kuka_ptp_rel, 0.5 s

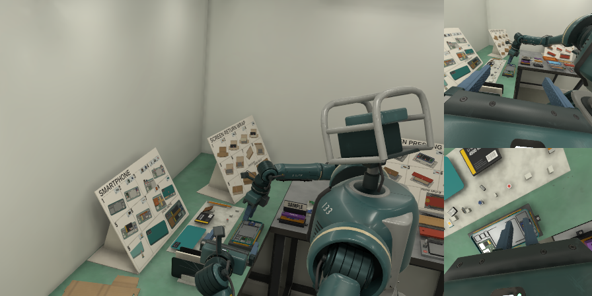R joints 26 72 -30 116 -117 82 48, 428 -378 60, 28 -5 -96, -24 -97 -2, 22. L joints 11 31 4 128 -69 76 -47, 346 109 255, 5 -99 -10, -99 -4 -10, 110. Torso joints 377. Base. Camera 67 1150 936, 28 -89 -36, -95 -32 6

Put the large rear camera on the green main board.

R: PTP_REL {A1 7.01, A2 -10.15, A3 -2.30, A4 -2.34, A5 -6.51, A6 13.51, A7 20.06}
L: PTP_REL {A1 0.01, A2 -0.02, A3 -0.03, A4 -0.06, A5 -0.02, A6 0.01, A7 -0.03}
